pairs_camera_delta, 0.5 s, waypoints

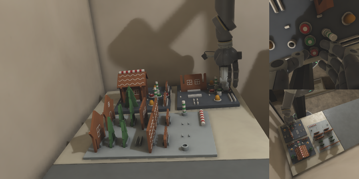R 417 -22 1192, 17 91 37, 47 -40 78, 25, tips 0 -25 176, 30 22 178, 0 24 178, -30 23 178. Base. Camera 446, -13 -94 -30

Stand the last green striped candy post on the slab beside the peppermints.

position x=-31 y=-67 z=-39 rotation rx=-0.8 ry=-5.9 rz=-1.6 grip=+1 thumb thumb_x=+0 thumb_y=+0 thumb_z=+0 index index_x=+0 index_y=+0 index_z=+0 middle middle_x=+0 middle_y=-1 middle_z=+0 ring ring_x=+0 ring_y=+0 ring_z=+0 | base forward=+0 left=+0 turn_left=+0.0
